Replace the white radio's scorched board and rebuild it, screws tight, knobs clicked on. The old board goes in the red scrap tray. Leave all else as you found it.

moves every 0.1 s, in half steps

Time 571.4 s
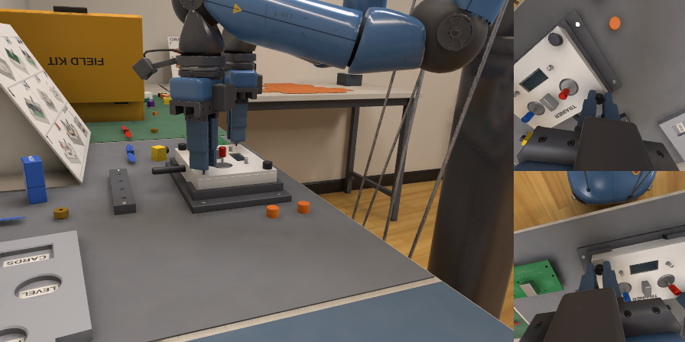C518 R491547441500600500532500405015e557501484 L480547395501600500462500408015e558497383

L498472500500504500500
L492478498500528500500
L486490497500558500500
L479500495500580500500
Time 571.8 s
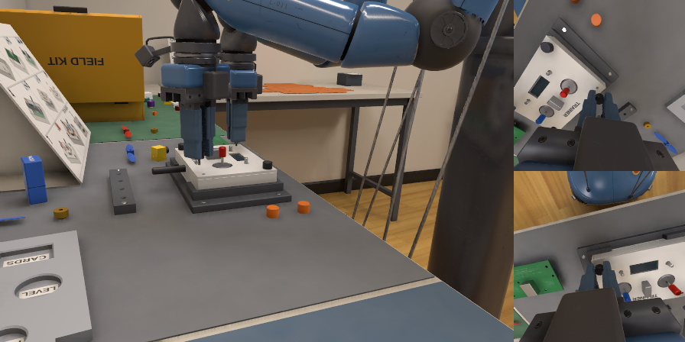C518 R491547441500600500532500405015e557501484 L478543395500600500435500424015e556496383

R500496500 L474506496502592500500
R500484500 L474510496502598500500
R498468500 L475510494500598500500
R491458496500502500500 L475508494500598500500
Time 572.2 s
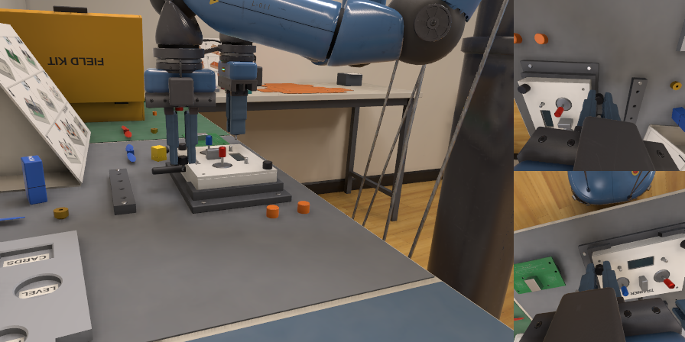C518 R490542441500600500532500405015e557501484 L472545394501600500401501488015e551494384

R482456491500510500500 L475508494500600500500
R473470485500544498500 L473510493500600500500
R464486481500580500500 L475510494500598500500
R452500478500596500500 L474508496502598500500
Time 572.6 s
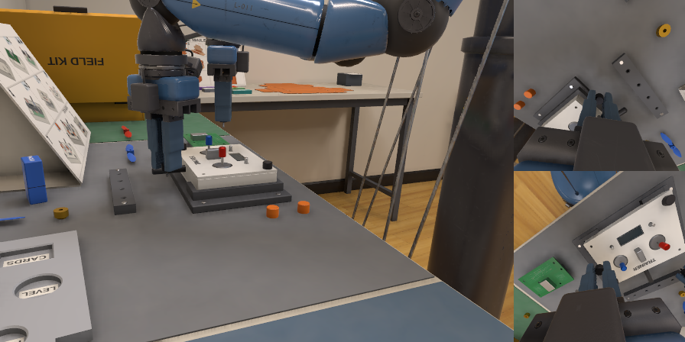C518 R483537437500600500490500401015e549500479 L467547392501600500420501560015e546492384

R445508474500600500500 L474510496502600500500
R441512473500602500500 L475510494500600500500
R439512472500604502500 L475508494500598500500
R441512471500604502500 L473508493500598500500
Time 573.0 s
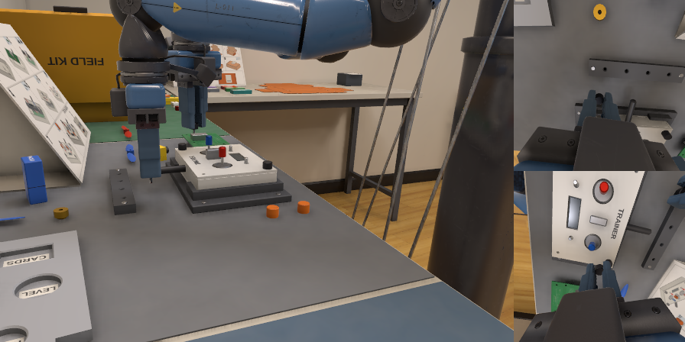C518 R471539432500600500429500430015e538498472 L461549391501600500474500597015e541489383

R441514471500602500500 L475510494500598502500
R441514473500602500500 L475510494500600500500
R441512473500604502500 L475508494500600500500
R441512471500602502500 L474508496502598500500
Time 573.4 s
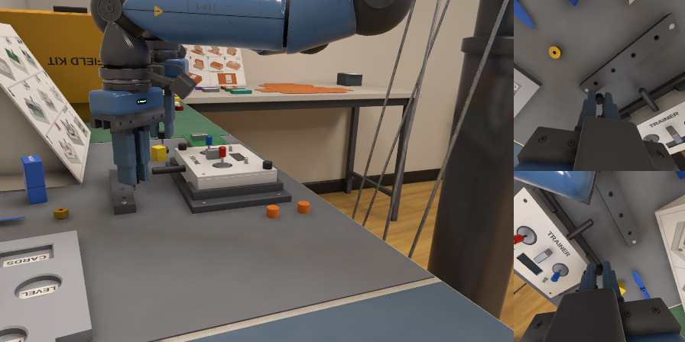C518 R456543425500600500401500511015e527494466 L455551389500600500556500583015e535486383

R441512471500602500500 L474508496500596500500
R441512471500604500500 L479506495500586500500
R441514473500602502500 L484506496500568500500
R450518477500590502500 L490504498500538500500
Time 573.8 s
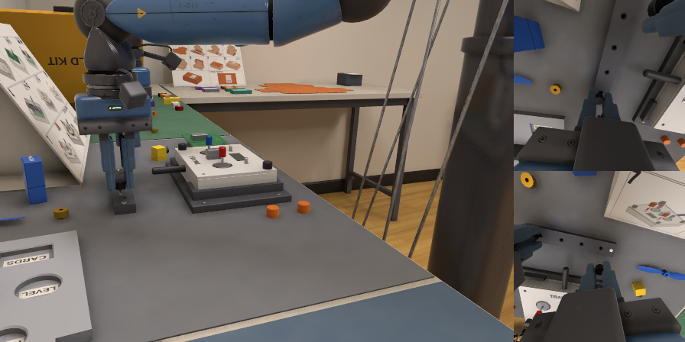C518 R443546419500600500437500577015e514486459 L450553389501600500592499538015e529482383

R463524482500572502500
R480530491500542502500 L500498500500502502500
R491530496
R496518499
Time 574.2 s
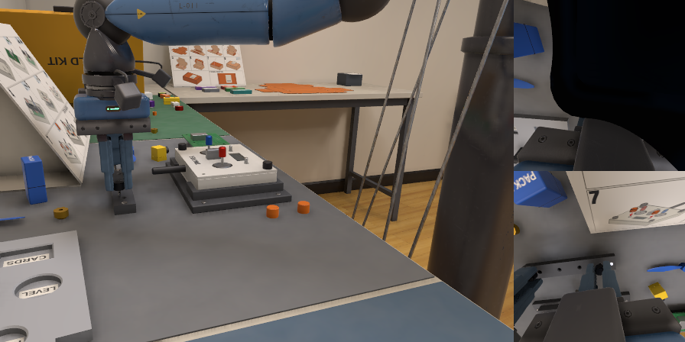C518 R439553417500600500459500591015e508482456 L450553388500600499593500536015e529482383

hold
R502500500
hold
hold
hold
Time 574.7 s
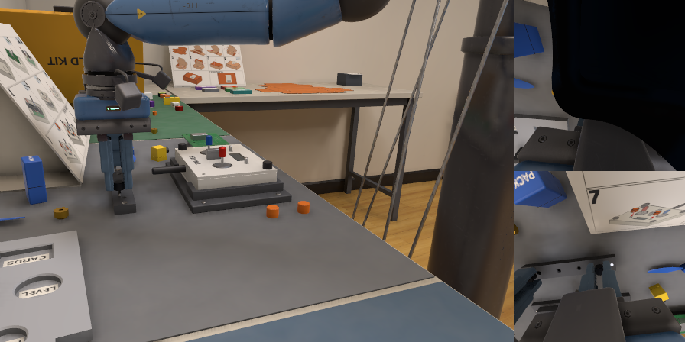C518 R439553417500600500459500591015e508482456 L450553388500600499593500536015e529482383

R502500500 L503500503
R506502501 L505502503
R508504502 L507504504
R506508501 L505508503502502500500
